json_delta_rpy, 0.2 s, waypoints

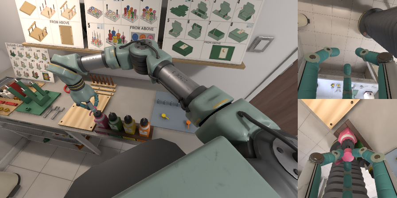R 513 86 230, 0 -2 -100, -30 -95 2, 20, tips 0 -17 146, 17 10 146, -15 9 145. L 269 425 584, 0 0 -100, 5 -100 0, 40, tips 0 28 146, 24 -14 146, -24 -14 146. Head -25 50. Camera 95 -30 692, 58 -28 -77, -43 -90 0

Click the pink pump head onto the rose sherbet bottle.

{"right": {"position": {"x": -1.0, "y": -0.1, "z": -13.1}, "rotation": {"roll": 0.6, "pitch": 0.4, "yaw": 0.0}, "grip": 0.21, "thumb": {"thumb_x": 1.0, "thumb_y": 33.2, "thumb_z": -23.1}, "index": {"index_x": -40.0, "index_y": -23.0, "index_z": -37.0}, "middle": {"middle_x": 38.1, "middle_y": -21.9, "middle_z": -35.0}}, "left": {"position": {"x": -0.3, "y": 0.7, "z": -0.3}, "rotation": {"roll": 0.0, "pitch": 0.0, "yaw": 0.9}, "thumb": {"thumb_x": 0.0, "thumb_y": -0.4, "thumb_z": 0.5}, "index": {"index_x": 0.2, "index_y": 0.0, "index_z": -0.2}, "middle": {"middle_x": 0.0, "middle_y": -0.1, "middle_z": -0.2}}}
